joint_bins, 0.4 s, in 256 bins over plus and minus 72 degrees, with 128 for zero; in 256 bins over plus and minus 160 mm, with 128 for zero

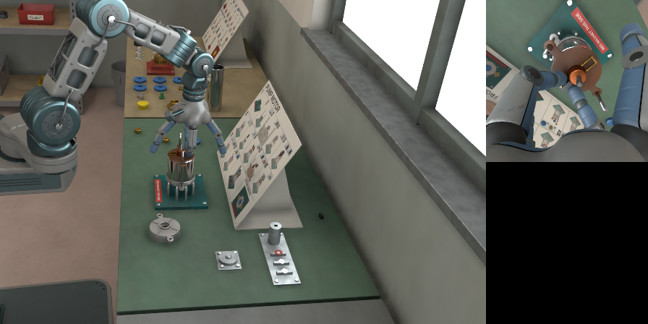R joints 64 -83 23 105 -2 54 -66, 483 -17 150, -4 1 -100, 6 100 1, 9, tips 0 -14 157, 98 0 156, 0 15 157, -98 0 155. Torso joints 581. Base. Camera 242 -1373 919, 25 83 -50, 97 -24 8

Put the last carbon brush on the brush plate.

127 129 123 126 128 134 128 18 128 127 128 139 128 122 128 128 128 116 128 121 128 128 128 128
